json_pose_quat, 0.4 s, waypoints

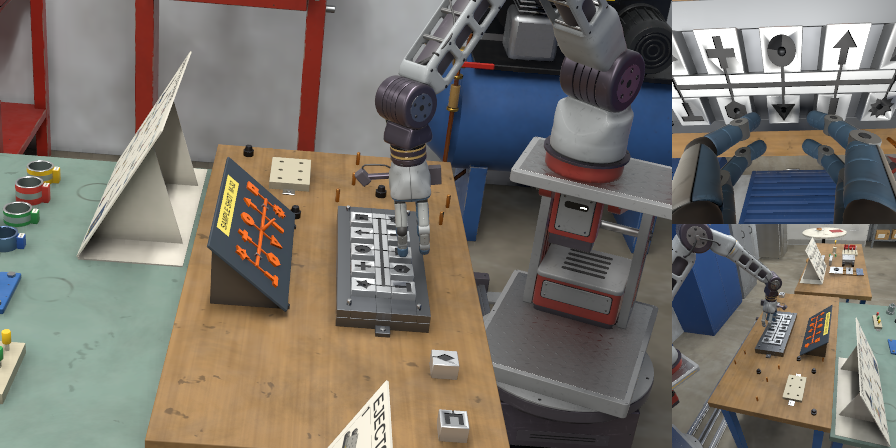R 808 -197 71, -5 15 -99, -93 -37 -1, 51, tips 18 -33 146, 18 33 146, -18 29 146, -18 -29 146. Base. Camera 2455 261 967, -83 -30 -46, -38 92 8
{"arm": {"position": [0.808, -0.197, 0.071], "rotation": [0.046, -0.826, 0.558, 0.064], "gripper": 0.051, "thumb": [0.018, -0.033, 0.146], "index": [0.018, 0.033, 0.146], "middle": [-0.018, 0.029, 0.146], "ring": [-0.018, -0.029, 0.146]}, "base": [0.000, 0.000, 0.000]}

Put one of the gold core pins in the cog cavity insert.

{"arm": {"position": [0.806, -0.197, 0.074], "rotation": [0.044, -0.826, 0.558, 0.061], "gripper": 0.041, "thumb": [0.018, -0.029, 0.146], "index": [0.018, 0.028, 0.146], "middle": [-0.018, 0.027, 0.146], "ring": [-0.018, -0.027, 0.146]}}
